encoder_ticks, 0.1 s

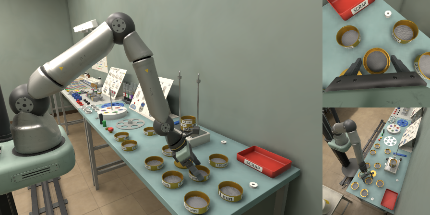R joints 19 49 -10 116 -3 -20 16, 533 -281 30, 47 -33 -82, -58 -81 0, 88. Torso joints 579. Base. Camera 44 -810 500, 51 81 -29, 84 -54 -3
2265,2610,1929,3370,2009,1825,2226,88,579,0,0,2048

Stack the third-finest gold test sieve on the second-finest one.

2267,2619,1930,3366,2009,1818,2226,88,579,0,0,2048
